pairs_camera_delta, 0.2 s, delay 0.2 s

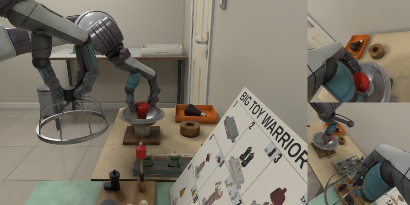R -170 -28 506, 1 94 34, 89 -17 41, 14, tips 21 40 153, 30 75 155, 6 73 155. L -38 5 842, 0 95 31, -75 21 -63, 60, tips 21 -18 153, 29 -98 155, 5 -99 155. Camera 416, -1 -94 -34

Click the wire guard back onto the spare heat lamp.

R: position x=+0 y=+0 z=+0 rotation rx=+0.1 ry=+0.0 rz=+0.0 grip=-14 thumb thumb_x=+2 thumb_y=+14 thumb_z=-4 index index_x=+0 index_y=-10 index_z=-3 middle middle_x=+0 middle_y=-4 middle_z=-2 | L: position x=+0 y=+1 z=+1 rotation rx=+1.3 ry=-32.7 rz=-10.7 thumb thumb_x=+0 thumb_y=+0 thumb_z=+0
